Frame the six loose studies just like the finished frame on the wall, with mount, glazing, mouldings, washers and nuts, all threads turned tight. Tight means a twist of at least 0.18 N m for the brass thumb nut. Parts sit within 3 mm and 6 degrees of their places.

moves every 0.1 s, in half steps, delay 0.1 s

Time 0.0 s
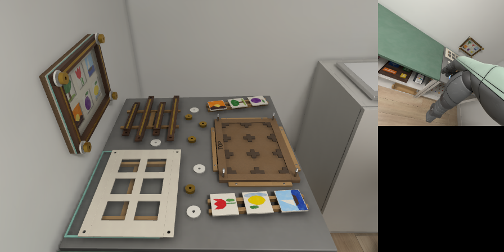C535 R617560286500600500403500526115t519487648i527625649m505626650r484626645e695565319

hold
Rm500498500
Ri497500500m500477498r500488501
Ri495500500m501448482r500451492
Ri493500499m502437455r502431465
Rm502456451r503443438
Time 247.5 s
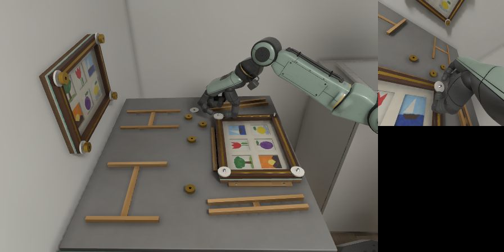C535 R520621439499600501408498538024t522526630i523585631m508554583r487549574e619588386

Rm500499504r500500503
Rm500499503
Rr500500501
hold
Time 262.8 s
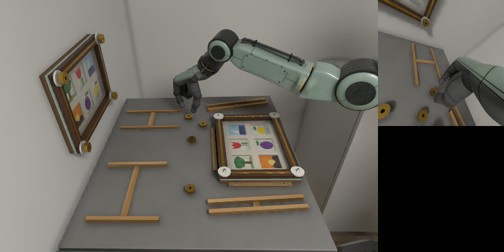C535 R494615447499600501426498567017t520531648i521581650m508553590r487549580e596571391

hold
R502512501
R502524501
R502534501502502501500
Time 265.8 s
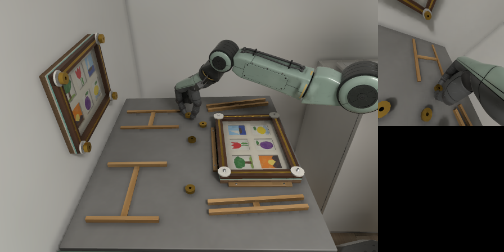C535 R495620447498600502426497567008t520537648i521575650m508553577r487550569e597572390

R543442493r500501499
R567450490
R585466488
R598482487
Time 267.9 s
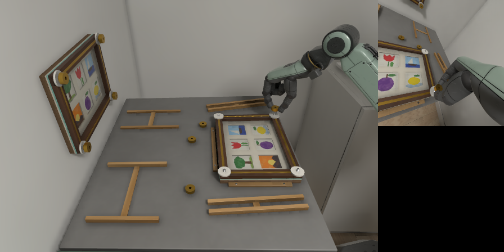C535 R565611436498600502426497567009t520537648i521575650m508554576r487552568e647599370

R502514501
R502512501
R500508500
hold
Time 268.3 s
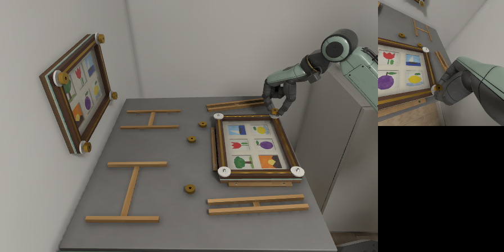C535 R566614436498600502426497567009t520537648i521575650m508554576r487552568e648599369

R500502500
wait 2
Rt501511497i502490497m500500501
Rt500501499i500499499m500500502r500499502
Rt500495500i500505500m500500503r500499503
Rt496496500i503504500m500500503r500499503
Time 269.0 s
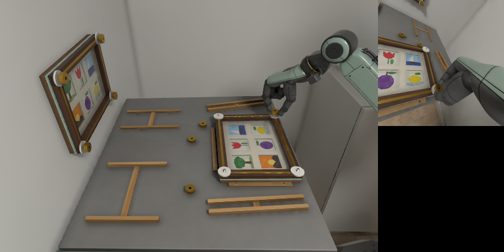C535 R566614436498600502426497567009t520536648i521575650m508554577r487551568e649599369

Rt490499500i510501500m500500503r500500502
Rt485505500i514495500r500500502
Rt486508500i513492500m500500502r500500502
Rt493509500i506492500
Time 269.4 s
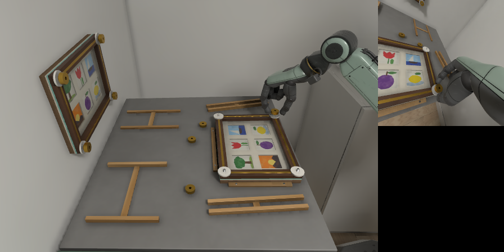C535 R566614436498600502426497567010t507536649i534576650m508554581r487551572e649600369

Rt502510500i499491499m500500502r500500501
Rt508511499i494489497r500500501
Rt509510499i494490497
Rt510505500i496493498r500500501
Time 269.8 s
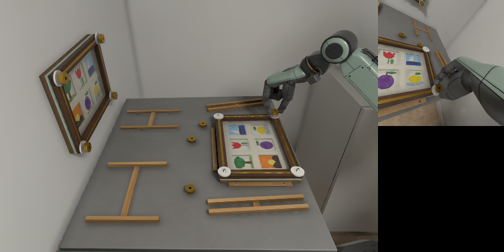C535 R566614436498600502426497567000t505545649i535568650m508554583r487550573e649600369

Ri495494498m500500501
Rt511505499i495494497
Rt511506498i494493497
Rt512507497i494493496
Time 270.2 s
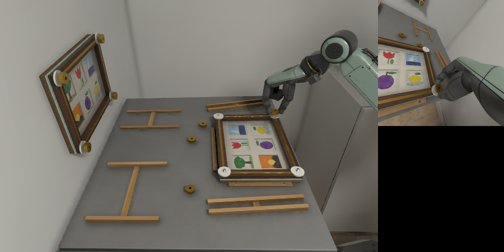C535 R566614436498600502426497567002t508541649i532571650m508554584r487550574e649599369

Rt512508497i494492496r500500501
Rt512509497i495491497
Rt511511497i496490497
hold
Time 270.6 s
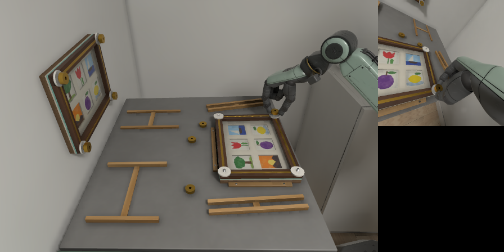C535 R566614436498600502426497567008t516537649i524574650m508554584r487550575e649600369

Rt503498500i498503500
Rt501495500i499505500
R498500499t499496500i501504500
Rt493499500i507501500
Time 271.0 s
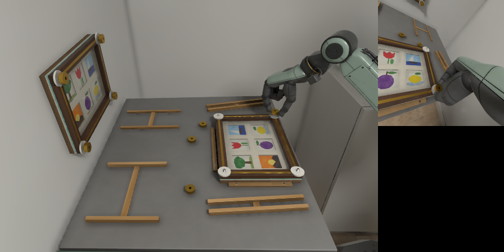C535 R566614436498600502426497567012t519534649i521577650m508554584r487550575e649600369

Rt487504500i512497500
Rt485508500i514493500
Rt490509499i509492499
Rt499509499i502492499
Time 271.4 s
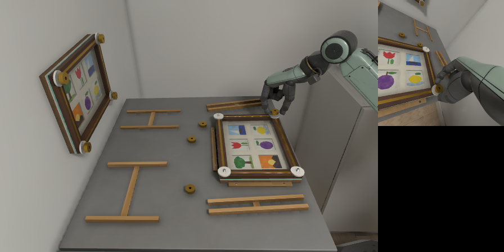C535 R566614436498600502426497567007t504538649i536574650m508554584r487550575e649600369

Rt507510499i496490498
Rt510511499i494489497
Rt510507500i495493498
hold
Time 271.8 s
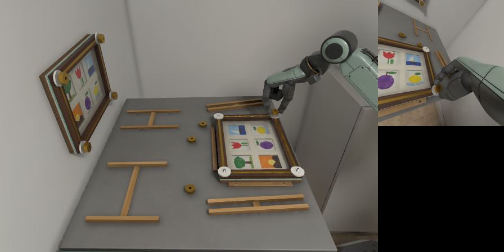C535 R566614436498600502426497567000t505543649i535568650m508554584r487550575e649600369

Rt510506499i495494497
Rt511506498i494494497
Rt513507498i494493497
Rt513508497i494493497
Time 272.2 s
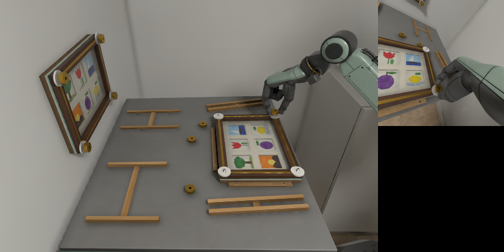C535 R566614436498600502426497567002t507541649i531571650m508554584r487550575e649600369

Rt513509497i494492497
Rt512511497i495491497
Rt510512497
Rt504500500i498501500
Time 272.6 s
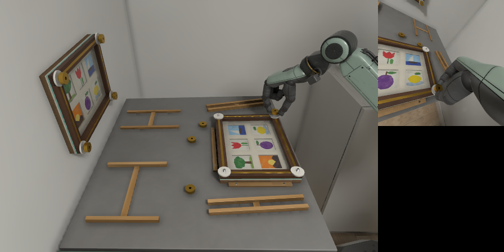C535 R566614436498600502426497567009t517536649i522575650m508554584r487550575e649600369

Rt502496499i499504499
Rt501496499i500504499
Rt496498500i504502500
Rt489502500i511499500
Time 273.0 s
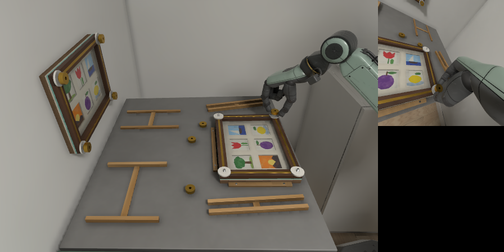C535 R566614436498600502426497567014t519533648i522578650m508554584r487550575e649600369

Rt485506500i514494500
Rt487508500i512492500
Rt495509500i505492500
Rt504510499i498491498
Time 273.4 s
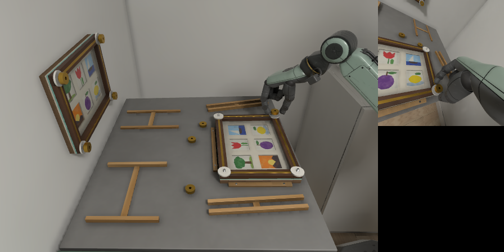C535 R566614436498600502426497567005t503539649i538572650m508554584r487550575e649600369

Rt509512499i494489497
Rt510507500i494492498
Rt510506500i495493498
Rt510506499i495493497
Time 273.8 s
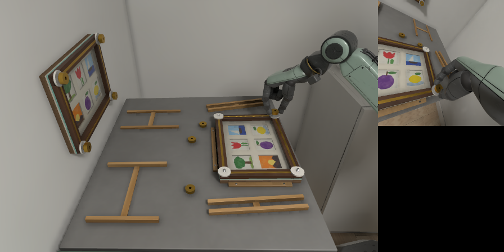C535 R566614436498600502426497567000t506543649i534568650m508554584r487550575e649600369

Rt510507498i495493497
Rt511507498i494493497
Rt512508497i494493496
Rt512509497i494492496
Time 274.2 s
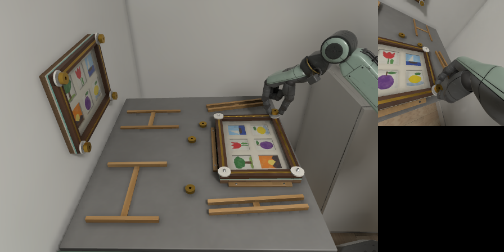C535 R566614436498600502426497567005t511539649i529572650m508554584r487550575e649600369

Rt511510497i495491497
Ri496490497
Rt504500499i497501500
Rt502497500i499503500
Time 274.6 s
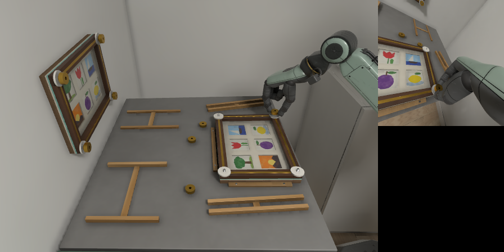C535 R566614436498600502426497567009t518537649i521574650m508554584r487550575e649600369

Rt501496500i500505500
Rt498497500i502504500
Rt491500500i508501500
Rt486504500i513496500
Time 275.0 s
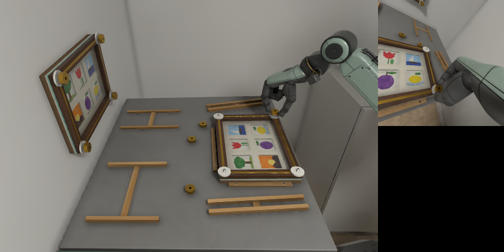C535 R566614436498600502426497567015t519533649i522579650m508554584r487550575e649600369

Rt486508500i514492500
Rt492509499i508492499
Rt500510499i500491499
Rt507511499i495490498
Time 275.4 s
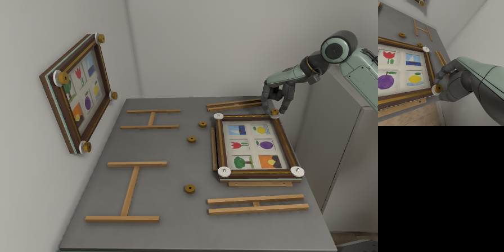C535 R566614436498600502426497567002t503541649i538571650m508554584r487550575e649600369

Rt509510499i493489497
Rt510506500i495493498
Rt510506499i496494497
Rt511506499i496494497
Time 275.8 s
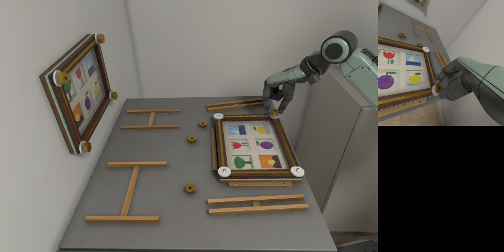C535 R566614436498600502426497567000t506543649i534568650m508554584r487550575e649600369

Rt511506498i494494497
Rt512507498i494493497
Rt513508497i494492496
Rt512509497i494491497
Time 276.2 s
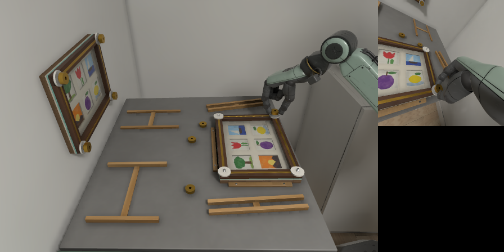C535 R566614436498600502426497567005t510539649i528572650m508554584r487550575e649600369

Rt511511497
Rt510512497
Rt504499500i498502500
Rt502496499i499505499
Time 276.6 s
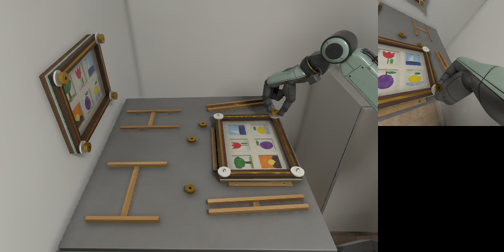C535 R566614436498600502426497567009t518536649i522575651m508554584r487550575e649600369

Ri500504499
Rt495499500i506502500
Rt488503500i511498500
Rt485507500i514494500
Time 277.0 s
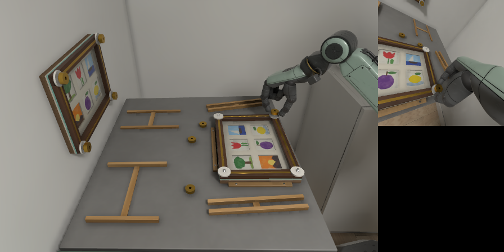C535 R566614436498600502426497567015t516533649i525579650m508554584r487550575e649600369

Rt489509500i511492500
Rt497509500i504492500
Rt505510499i497490498
Rt509511499i493488497
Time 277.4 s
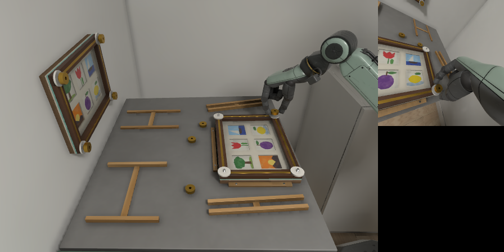C535 R566614436498600502426497567002t503541649i538571650m508554584r487550575e649600369

Rt510507500i494492498
hold
Rt510506499i495493497
R500502500t512507498i495493496
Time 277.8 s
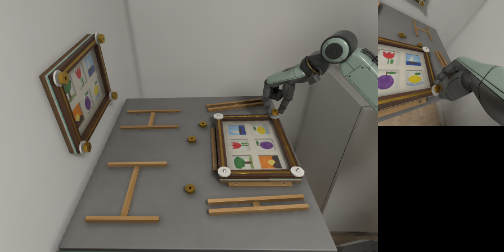C535 R566614436498600502426497567000t506542649i534570651m508554584r487550575e649599369

Rt513507498i494493496
Rt513508497i494492496
Rt512509497i494491497
Rt511510497i495490497
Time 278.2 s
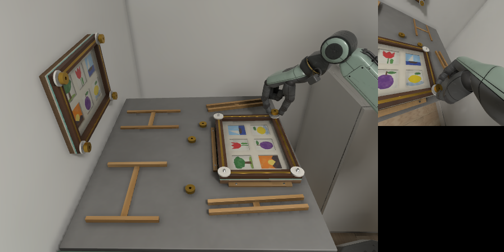C535 R566614436498600502426497567007t514538649i527574650m508554584r487550575e649600369

Ri497490497
Rt503499500i497501500
Rt501497500i498504500
Rt500496500i499505500
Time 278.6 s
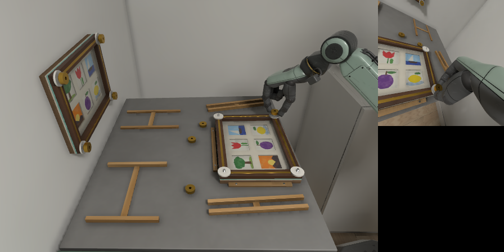C535 R566614436498600502426497567010t519536649i521576650m508554584r487550575e649600369

Rt497497500i503503500
Rt491500500i510500500
Rt486505500i514495500
Rt486508499i513492499
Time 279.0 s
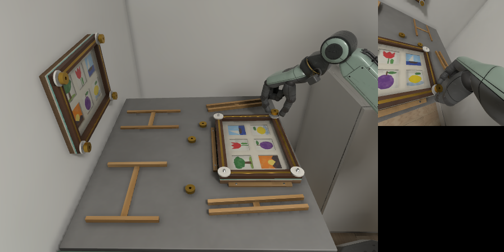C535 R565614436498600502426497567014t513533649i528578650m508554584r487550575e649600368

Rt493509499i506492499
Rt502510499i499491498
Rt508511499i494489498
Rt509510499i494490498
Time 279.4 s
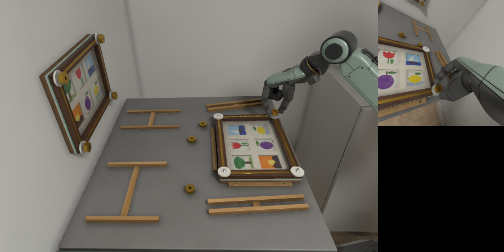C535 R565614436498600502426497567000t504543648i537569649m508554584r487550575e649600368

Rt509506500i495493498
Rt510506499i496494497
Rt511506499i496494497
Rt511506498i494493497
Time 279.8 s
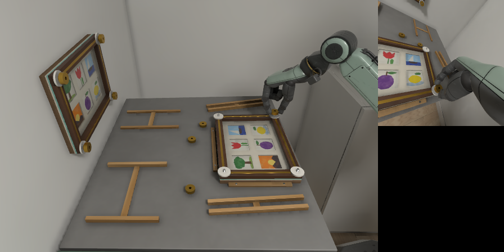C535 R565614436498600502426497567000t507542649i533569650m508554584r487550575e649600369

Rt512507498i494493497
Rt512508497i494492496
Rt512510497i495491497
Ri496491497
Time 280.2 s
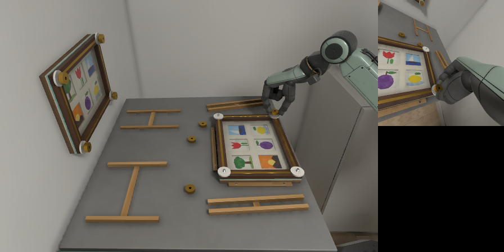C535 R566614436498600502426497567007t514538649i526573650m508554584r487550575e649600369

Rt509512497
Rt503498500i498503500
Rt502495500i499505500
Rt500496500i501505500
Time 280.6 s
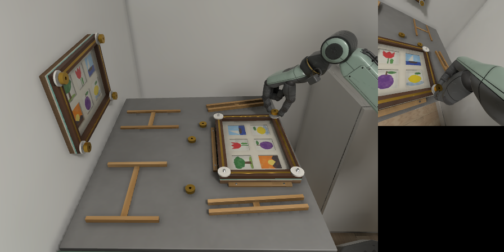C535 R566614436498600502426497567011t519535649i522576650m508554584r487550575e649600368

Rt493499500i506502500
Rt487504500i512497500
Rt485508500i514493500
Rt490509499i509492499
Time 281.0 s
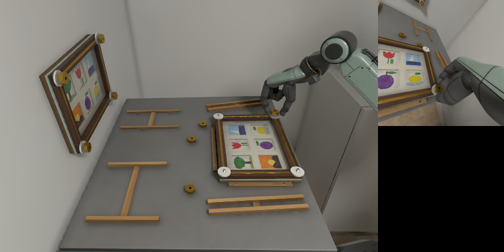C535 R565614436498600502426497567012t509535649i531577650m508554584r487550575e649600368

Rt499509499i502491499
Rt506510499i496490498
Rt509511499i494489497
Rt510507500i495493498
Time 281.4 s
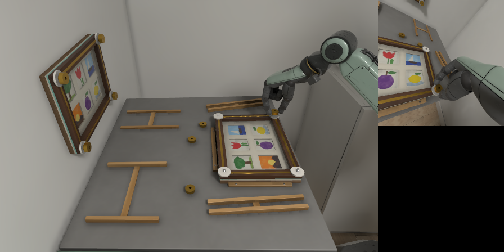C535 R565614436498600502426497567000t505543649i536568650m508554584r487550575e649600368

Ri495493498
Rt510506499
Rt511506498i494493497
Rt512506497i493493496
